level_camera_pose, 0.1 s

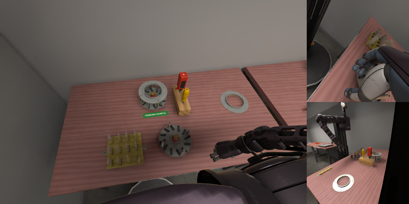R 286 645 137, 0 100 0, -99 0 -14, 33, tips 13 17 105, 20 62 105, 5 62 105, -8 33 56, -18 33 50. Base. Head -14 56. Camera 796, 0 83 55, 100 0 0
R571661284500600500401500486033t500500500i500500500m500500500r500500500l500500500 B500500500 E500500

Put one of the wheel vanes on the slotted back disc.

hold
